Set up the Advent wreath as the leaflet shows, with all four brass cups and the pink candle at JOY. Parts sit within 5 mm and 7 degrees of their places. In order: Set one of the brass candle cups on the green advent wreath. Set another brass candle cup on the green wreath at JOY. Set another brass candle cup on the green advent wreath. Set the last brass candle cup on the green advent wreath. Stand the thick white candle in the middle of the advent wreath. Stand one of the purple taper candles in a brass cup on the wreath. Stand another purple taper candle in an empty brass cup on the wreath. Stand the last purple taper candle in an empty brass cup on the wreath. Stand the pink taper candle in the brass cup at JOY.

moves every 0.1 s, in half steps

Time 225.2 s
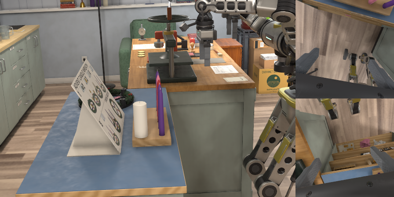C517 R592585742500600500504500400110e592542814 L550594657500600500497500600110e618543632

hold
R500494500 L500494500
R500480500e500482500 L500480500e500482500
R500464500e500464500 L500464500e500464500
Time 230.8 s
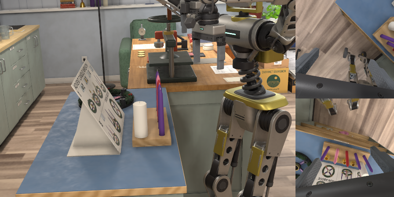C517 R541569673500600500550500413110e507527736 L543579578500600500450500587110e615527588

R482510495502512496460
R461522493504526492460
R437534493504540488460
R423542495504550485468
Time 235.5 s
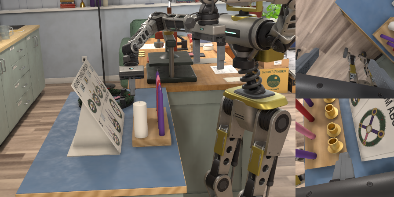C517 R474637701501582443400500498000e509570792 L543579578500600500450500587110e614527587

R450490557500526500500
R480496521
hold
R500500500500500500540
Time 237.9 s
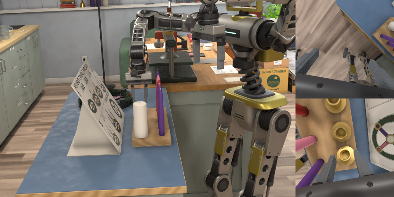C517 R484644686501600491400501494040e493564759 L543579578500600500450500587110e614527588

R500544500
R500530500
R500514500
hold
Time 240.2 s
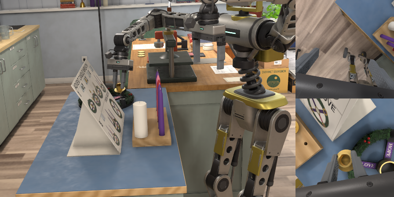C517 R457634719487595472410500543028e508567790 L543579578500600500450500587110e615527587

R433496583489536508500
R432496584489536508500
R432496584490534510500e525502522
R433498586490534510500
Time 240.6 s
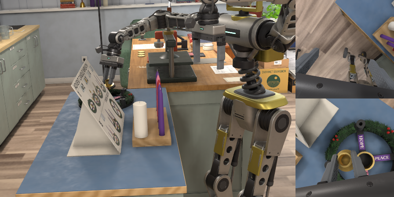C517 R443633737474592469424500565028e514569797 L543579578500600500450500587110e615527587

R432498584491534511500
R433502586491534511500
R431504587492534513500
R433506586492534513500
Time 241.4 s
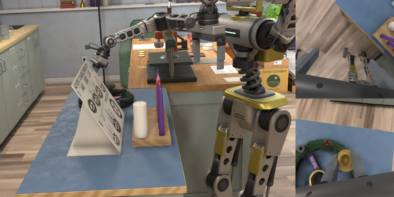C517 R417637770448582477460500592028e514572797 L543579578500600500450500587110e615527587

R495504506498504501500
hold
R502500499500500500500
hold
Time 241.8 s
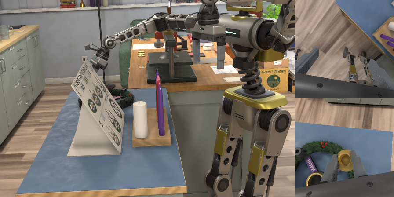C517 R417638770447582478462500592028e514572797 L543579578500600500450500587110e615527587

hold
R499512498
R498526497
R498534497
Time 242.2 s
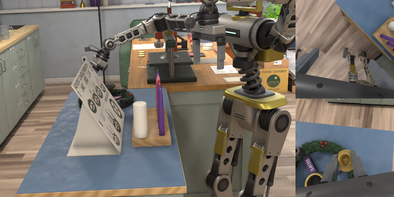C517 R417640770447582478462500592028e513572796 L543579578500600500450500587110e615527587

R500534500
R500532500e492502491
R502532499e490502490
R499518498
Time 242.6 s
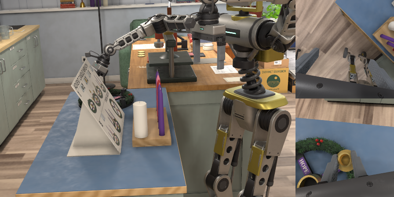C517 R416647770447582478462500592028e511573794 L543579578500600500450500587110e614527588

hold
hold
hold
R500506500500500500512
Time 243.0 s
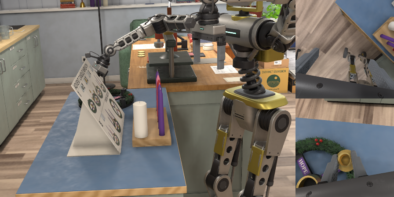C517 R416647770447582478462500593033e511573794 L543579578500600500450500587110e614527588

hold
hold
hold
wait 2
R500474500
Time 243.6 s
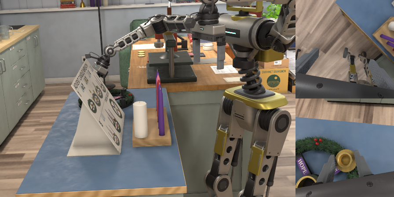C517 R416648770447582478462500593040e511574794 L543579578500600500450500587110e614527588

R502450496500498500500
R514432478500486500500
R528432456502474499500
R544442433500468500500
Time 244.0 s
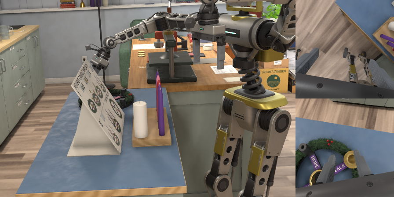C517 R419636765449582473453500588040e515571798 L543579578500600500450500587110e614527588

R555456415499466498500
R561468406499464498500
R564478402500462500500
R565486401500462500500
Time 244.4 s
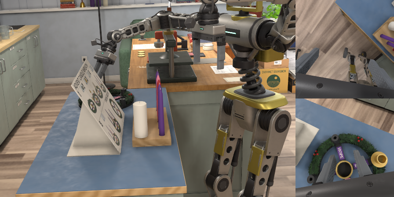C517 R432628746458582461432500573040e518570801 L543579578500600500450500587110e614527588

R566490403499464498500
R566492403499464498500
R566494403500464500500e485490486
R566498403500464500500e479488480
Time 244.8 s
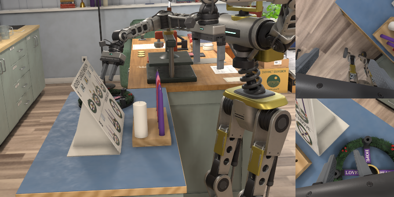C517 R446626726470582452415500553040e516570799 L543578578500600500451500587110e614526587

R566500403499464498500e475490474
R568504402499462498500e471490469
R566504403500462500500e466494465
R567506404500464500500e464496459
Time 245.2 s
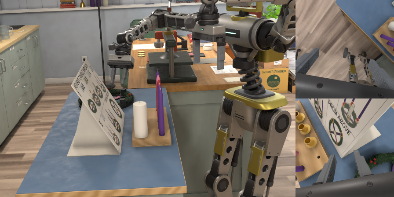C517 R460626705484582445404499528040e510568793 L543579578500600500450500587110e614527588

R569512406499464498500e462492453
R567518407499464498500e459492441
R565522408500464500500
R563532412500464500500
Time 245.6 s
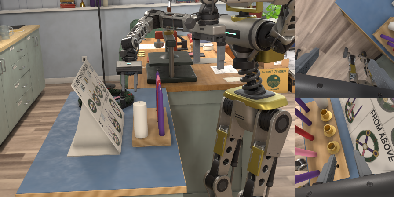C517 R475630685499582443400500501040e501566781 L543579578500600500450500587110e614527588

R559542420498466501500
R542550444497472499500
R523546470499478498500
R509528489
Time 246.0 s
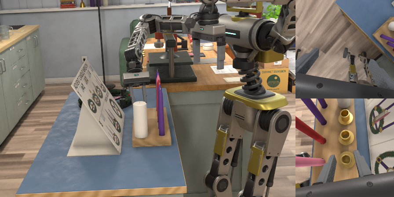C517 R484640672512582444402500480040e496571769 L543579578500600500450500587110e614527588

R503510498
R500502500
hold
R500504500
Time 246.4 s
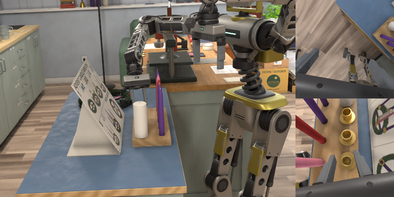C517 R485641672513582444402500479040e495572768 L543579578500600500450500587110e614527588

R500518500
R501536502
R501546502
R500544500
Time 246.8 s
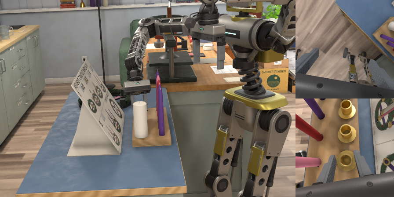C517 R485649672513582444402501479040e495575767 L543579578500600500450500587110e614527588

R500526500
R500508500
hold
R500500500501500502460
hold
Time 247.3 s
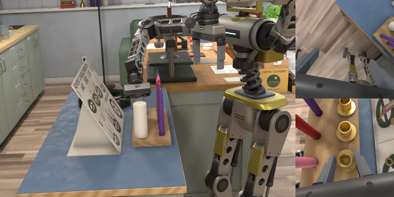C517 R485651672512582444402500479031e495576766 L543579578500600500450500587110e614527588

hold
hold
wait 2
R500480500
R498460501
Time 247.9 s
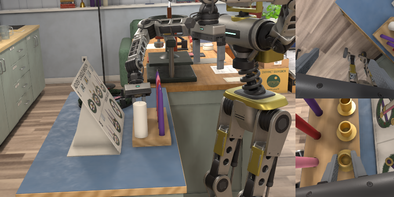C517 R485650672512582444402500479028e495575766 L543579578500600500450500587110e614527588

R493452505500504500500
R489454512499508498500e505474521
R475462537499518498500
R457470561500530500500
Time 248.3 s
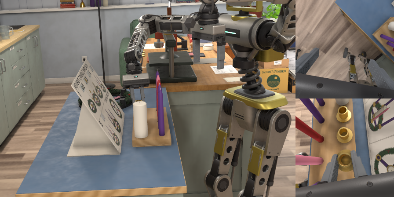C517 R482640675508582443401500486028e497570772 L543579578500600500450500587110e614527588

R450480579500536500500
R450484586500538500500
R452488592500540500500
R456490594500540500500
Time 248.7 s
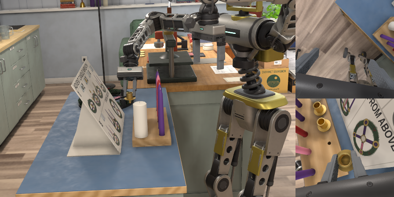C517 R472636693492582443401500514028e505569787 L543579578500600500450500587110e614527587

R460492596501538502500
R465494597501538502500
R468494598500538500500
R469494599500538500500
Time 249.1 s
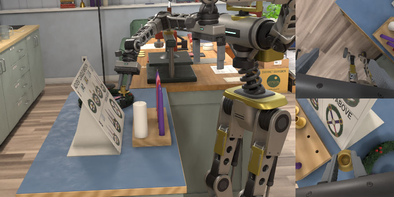C517 R464635714476582447409500541028e517571800 L543579578500600500450500587110e614527587

R473496601502540499500
R479500602502540499500
R484500604500538500500
R487502604500538500500e566518532
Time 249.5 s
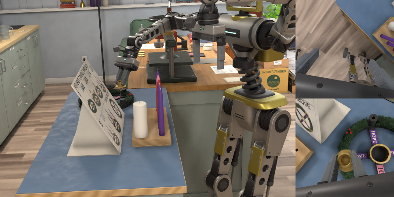C517 R459634736463582456424500565028e530573809 L543579578500600500450500587110e615527587

R493502605500540500500e564520529
R495504606500540500500e563520524
R500510605501538502500e560516519
R504514600501536502500
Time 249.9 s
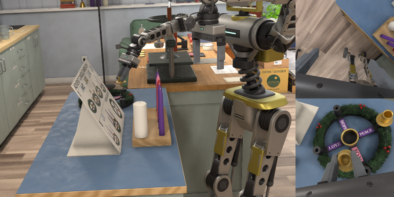C517 R458636759451582469446500584028e544577815 L543579578500600500450500587110e614527588

R508520578502530499500
R507522551502522499500
R503514525500512500500
R501506509
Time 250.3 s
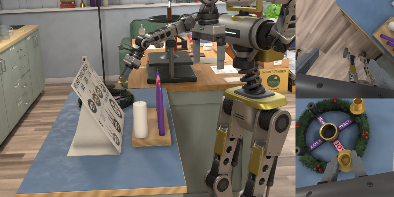C517 R459639771447582478461500592028e550578816 L543579578500600500450500587110e614527588

hold
hold
R502516499
R502532499
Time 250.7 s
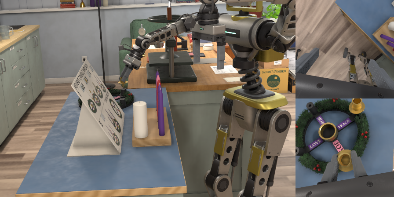C517 R459641771447582478461500592028e550578816 L543579578500600500450500587110e614527588

R500540500
R498536501
R500522500
hold
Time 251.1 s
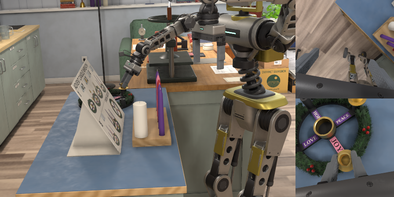C517 R459648771447582478461500592028e547577816 L543579578500600500450500587110e614527588

hold
hold
R500504500500500500513
hold
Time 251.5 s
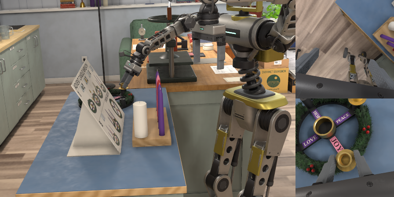C517 R459648771447582478461500592041e547577816 L543579578500600500450500587110e614527588

hold
hold
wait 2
R500474500e511506502
R499450496e517508503
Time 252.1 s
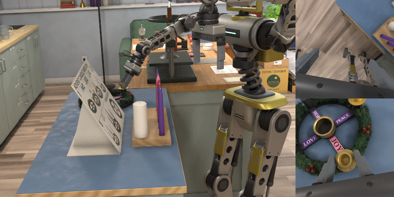C517 R459646771447582478461500592041e548577816 L543579578500600500450500587110e614527588

R497436475500490500500e506504501
R495436450502476499500
R493448420500468500500
R494464397500464500500
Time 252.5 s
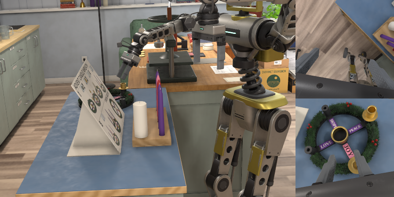C517 R458633761451582471449500586041e546577815 L543579578500600500450500587110e614527587

R499478386500464500500
R502486384500464500500
R507494383500464500500
R509496384499462498500
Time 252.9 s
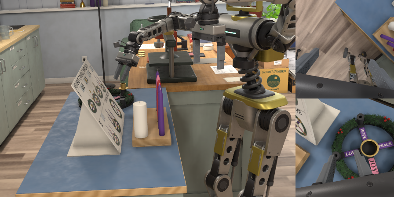C517 R458630737460582459428500569041e531573809 L543579578500600500450500587110e614527587

R514500383499462498500
R518500385498464501500
R521502386498464501500e432482445 Le500500500
R524506388500464500500e433482439
